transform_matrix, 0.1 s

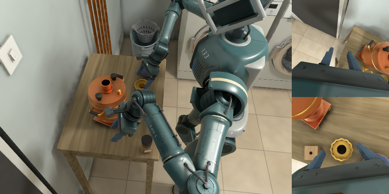R 398 -89 88, 37 28 -89, 60 -80 0, 99. L 375 364 294, 46 19 -87, 38 -93 -1, 44. Base. Camera 160 772 1074, 15 -60 -79, -96 -26 2
right matrix: 0.709 0.602 0.368 0.398 0.533 -0.798 0.279 -0.089 0.462 -0.002 -0.887 0.088; gripper: 0.099
left matrix: 0.805 0.376 0.460 0.375 0.324 -0.927 0.192 0.364 0.498 -0.006 -0.867 0.294; gripper: 0.044
base: 0.000 0.000 0.000

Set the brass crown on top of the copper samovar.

right matrix: 0.709 0.602 0.368 0.398 0.533 -0.799 0.280 -0.088 0.462 -0.002 -0.887 0.067
